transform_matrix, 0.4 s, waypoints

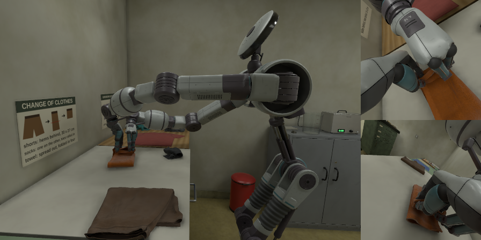R 786 -113 907, -4 33 -94, -13 94 33, 0, tips 23 42 153, 31 60 154, 10 59 154. L 872 -104 904, -4 31 -95, -12 94 32, 1, tips 23 -48 153, 30 -71 154, 6 -68 154. Base. Camera 429 1073 1291, 5 -99 -16, -100 -5 2
right matrix: -0.991 -0.125 -0.042 0.786 -0.132 0.936 0.327 -0.113 -0.001 0.330 -0.944 0.907; gripper: 0.000; thumb: 0.023 0.042 0.153; index: 0.031 0.060 0.154; middle: 0.010 0.059 0.154
left matrix: -0.992 -0.116 -0.040 0.872 -0.122 0.941 0.315 -0.104 0.002 0.317 -0.948 0.904; gripper: 0.001; thumb: 0.023 -0.048 0.153; index: 0.030 -0.071 0.154; middle: 0.006 -0.068 0.154
base: 0.000 0.000 0.000

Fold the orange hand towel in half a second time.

right matrix: -0.991 -0.125 -0.046 0.788 -0.133 0.929 0.344 -0.126 -0.001 0.347 -0.938 0.890; thumb: 0.026 0.077 0.138; index: 0.028 0.036 0.142; middle: 0.007 0.050 0.148
left matrix: -0.992 -0.123 -0.042 0.873 -0.130 0.931 0.341 -0.117 -0.003 0.344 -0.939 0.886; gripper: 0.000; thumb: 0.026 -0.082 0.137; index: 0.029 -0.049 0.144; middle: 0.007 -0.058 0.149
